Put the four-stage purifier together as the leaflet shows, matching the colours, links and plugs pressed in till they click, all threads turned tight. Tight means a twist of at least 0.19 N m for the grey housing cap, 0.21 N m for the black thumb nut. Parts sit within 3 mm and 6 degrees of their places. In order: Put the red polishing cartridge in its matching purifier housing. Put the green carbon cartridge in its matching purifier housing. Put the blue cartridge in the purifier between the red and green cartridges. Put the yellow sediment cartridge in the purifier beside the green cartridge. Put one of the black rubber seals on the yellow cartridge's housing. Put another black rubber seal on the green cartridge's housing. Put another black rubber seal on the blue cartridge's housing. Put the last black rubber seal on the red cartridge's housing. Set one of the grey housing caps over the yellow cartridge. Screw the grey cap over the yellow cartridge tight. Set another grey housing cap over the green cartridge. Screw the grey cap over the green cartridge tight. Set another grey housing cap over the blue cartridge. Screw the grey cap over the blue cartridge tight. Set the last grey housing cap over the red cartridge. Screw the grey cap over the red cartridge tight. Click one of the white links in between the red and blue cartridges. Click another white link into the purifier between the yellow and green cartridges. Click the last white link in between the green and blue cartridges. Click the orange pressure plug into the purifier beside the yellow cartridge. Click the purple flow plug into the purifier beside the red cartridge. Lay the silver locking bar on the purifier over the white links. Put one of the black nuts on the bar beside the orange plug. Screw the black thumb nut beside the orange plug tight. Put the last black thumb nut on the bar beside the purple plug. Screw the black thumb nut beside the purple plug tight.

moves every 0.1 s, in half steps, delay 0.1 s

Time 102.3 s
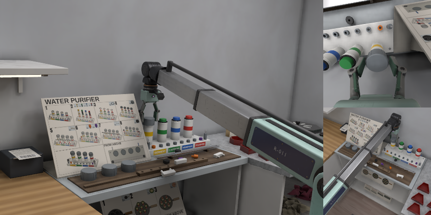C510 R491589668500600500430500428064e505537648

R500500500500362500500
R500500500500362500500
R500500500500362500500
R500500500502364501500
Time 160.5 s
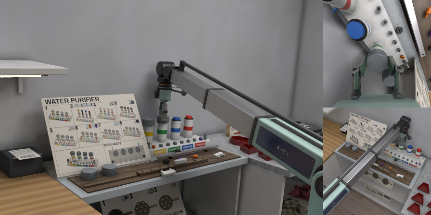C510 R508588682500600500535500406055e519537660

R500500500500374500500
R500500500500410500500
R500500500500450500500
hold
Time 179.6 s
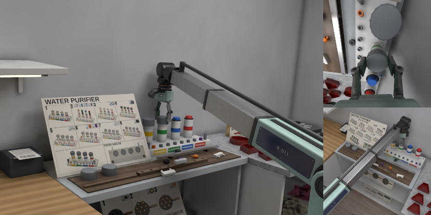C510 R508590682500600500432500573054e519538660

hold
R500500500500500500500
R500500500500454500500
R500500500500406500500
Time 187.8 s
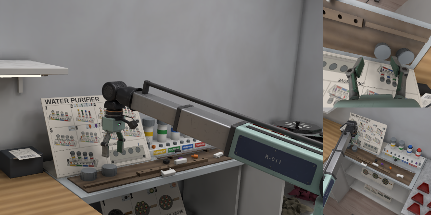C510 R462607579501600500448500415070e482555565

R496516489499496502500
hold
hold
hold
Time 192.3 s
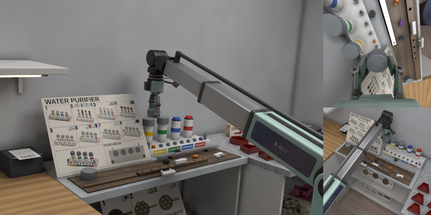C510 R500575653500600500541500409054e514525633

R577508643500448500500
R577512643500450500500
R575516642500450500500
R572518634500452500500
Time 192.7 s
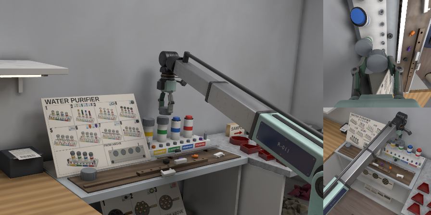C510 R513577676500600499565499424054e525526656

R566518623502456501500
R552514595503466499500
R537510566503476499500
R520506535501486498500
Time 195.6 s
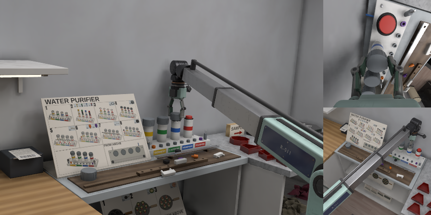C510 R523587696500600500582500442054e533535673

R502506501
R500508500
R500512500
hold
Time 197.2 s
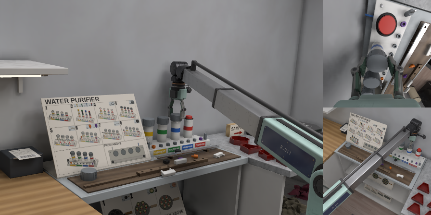C510 R524589696500600500582500442054e534537673

hold
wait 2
R500502500500548500500
R500502500500596500500
R500502500500632500500
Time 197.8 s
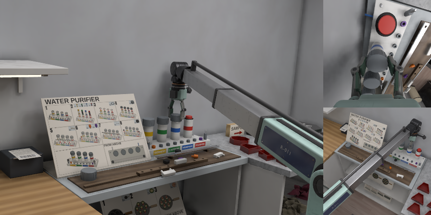C510 R524589696500600500574500433054e534537673

R498502499500644500500
R498502499500648500500
R498502499500650500500
R498502499500650500500
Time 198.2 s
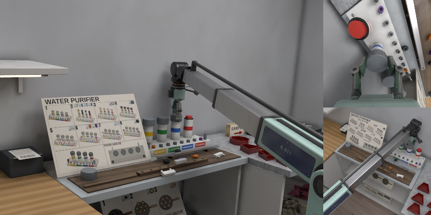C510 R524589695500600500502500400054e534537673

R498502499500650500500
R498502499500650500500
R498502499500650500500
R498502499500650500500
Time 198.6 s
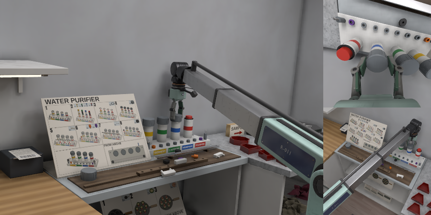C510 R524589695500600500426500433054e534537673

R498502499500652500500
R496502498500652500500
R496502498500650500500
R497502501500650500500
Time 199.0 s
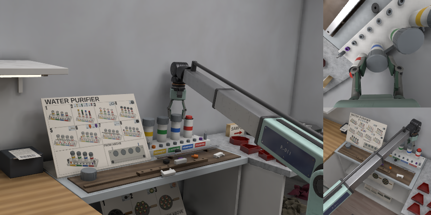C510 R524589695500600500401500513054e534537673

R497502501500642500500
R497502501500604500500
R498502499500558500510
hold
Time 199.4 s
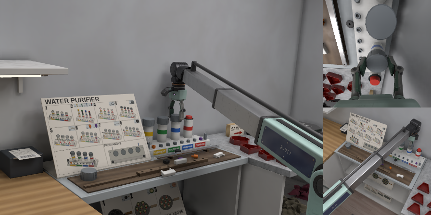C510 R524589695500600500435500576054e534537673

R498500499500498500500
R500498500500454500500
R504496502500406500500
R502498501500370500500
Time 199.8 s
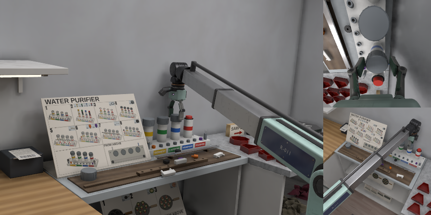C510 R523589695500600500429500571065e533537673

R501498503500354500500
R500500500500352500500
R500500500500350500500
R500500500500350500500
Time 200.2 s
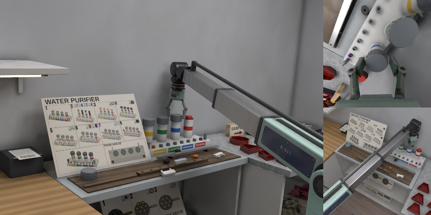C510 R523589695500600500400500497065e534537673

R500500500501350498500
R500500500501350498500
R500500500500350500500
R500500500500350500500
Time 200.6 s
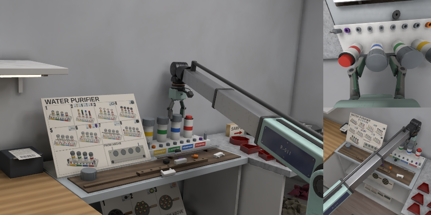C510 R523589695500600500437500422065e533537673

R500500500500352500500
R500500500500352500500
R500500500500350500500
R500500500500350500500
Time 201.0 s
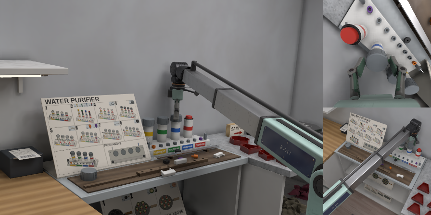C510 R523589695500600500517500401065e534537673

R500500500500358500500
R500500500500398500500
R500500500500444500500
hold
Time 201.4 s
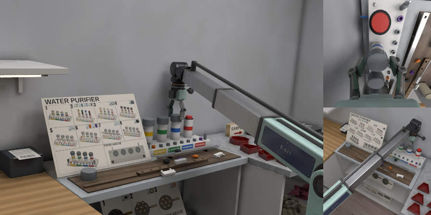C510 R523589695500600500578500438065e534537673

hold
hold
hold
R502500501500498500460
R502500501500506500460
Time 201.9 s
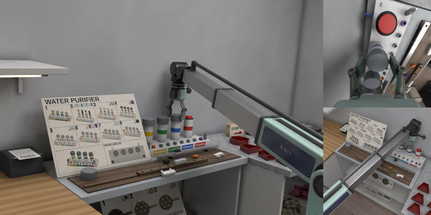C510 R524589695500600500581500442065e534537673

R502500501500546500460
R500500500500592500460
R500502500500628500490
R500502500500644500490
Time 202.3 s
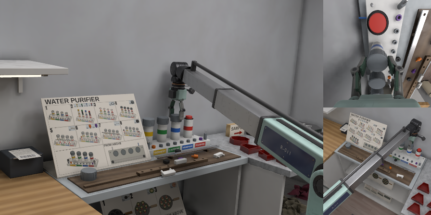C510 R524589695500600500552500415055e534537673

R500502500500650500490
R500502500500650500500
R500502500500650500500
R500502500500650500500
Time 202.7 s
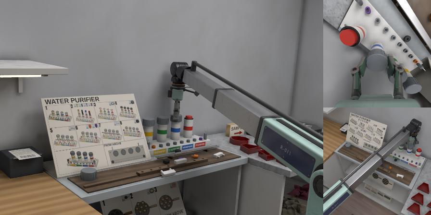C510 R524589696500600500470500405055e534537673

R500502500500650500500
R500502500500650500500
R500502500500650500500
R500502500500650500500
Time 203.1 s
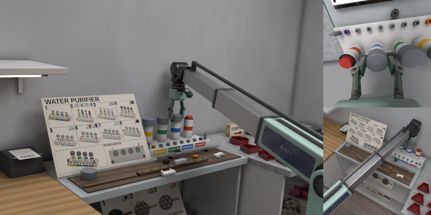C510 R524589696500600500408500460055e534537673

R500502500500650500500
R500502500500650500500
R498502499500650500500
R498502499500644500500
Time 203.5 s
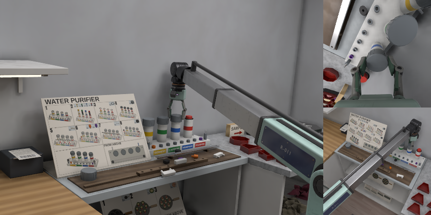C510 R524589696500600500410500544055e534537673

R498502499500604500500
R498502499500558500510
R500500500500522500509
R500500500500500500500
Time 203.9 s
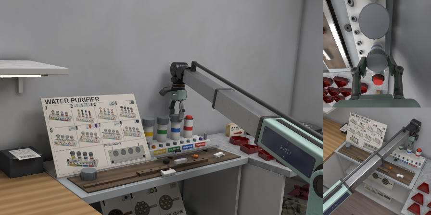C510 R524589696500600500439500579055e534537673

R500500500500454500500
R498500499500404500500
R498500499500368500500
R498500499500354500500
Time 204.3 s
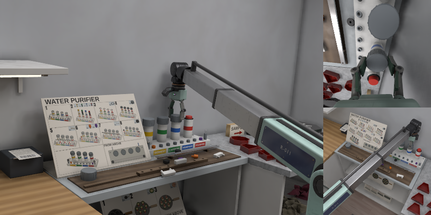C510 R524589695500600500412500548062e534537673

R500500500500352500500
R502500501500352500500
R502500501500350500500
R500500500500350500500
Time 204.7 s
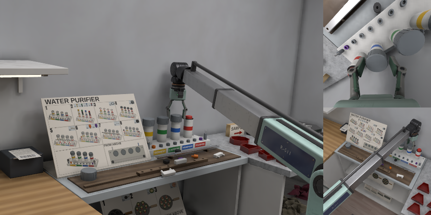C510 R524589695500600500406500466064e534537673

R500500500501350498500
R500500500501350498500
R500500500501350498500
R500500500500350500500
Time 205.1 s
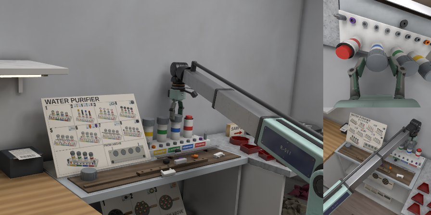C510 R524589695500600500465500406064e534537673

R500500500500352500500
R500500500500352500500
R500500500500350500500
R500500500500358500500
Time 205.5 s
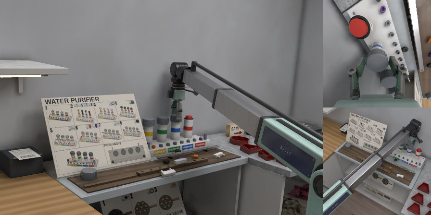C510 R524589695500600500547500412064e534537673

R500500500500398500500
R500500500500444500500
hold
hold
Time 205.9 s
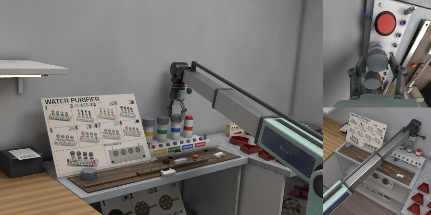C510 R524589695500600500581500441064e534537673

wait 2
R500500500500500500460
R500500500500506500460
R500502500500546500460
R499502502500592500460
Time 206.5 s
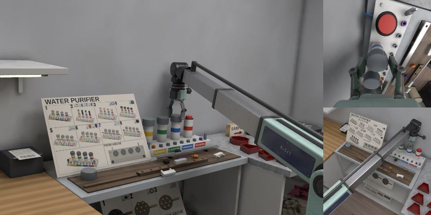C510 R524589695500600500580500440055e534537673

R500502500500628500490
R500502500500644500490
R500502500500648500490
R500502500500650500500
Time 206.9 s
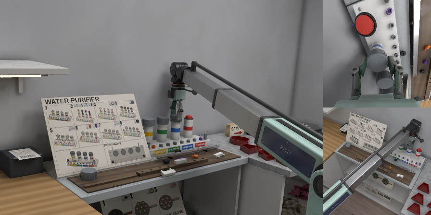C510 R524589695500600500523500403055e534537673

R500502500500650500500
R500502500500650500500
R500502500500650500500
R500502500500650500500
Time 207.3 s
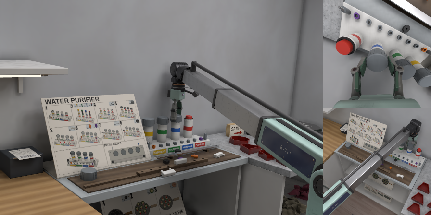C510 R524589696500600500441500419055e534537673

R500502500500650500500
R500502500500650500500
R500502500500650500500
R500502500500650500500
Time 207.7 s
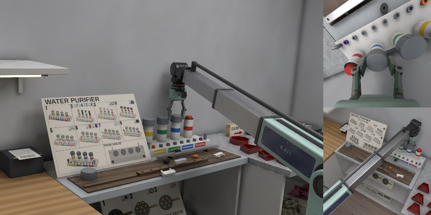C510 R524589696500600500400500491055e534537673

R500502500500650500500
R500502500500644500500
R500502500500604500500
R500502500500558500510
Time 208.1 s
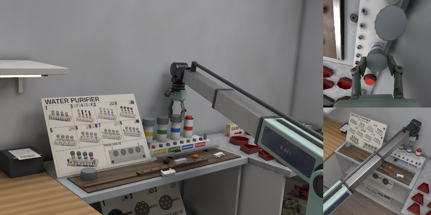C510 R524589696500600500427500568055e534537673

R498502499500522500509
R498500499500500500500
R500500500500454500500
R500500500500406500500
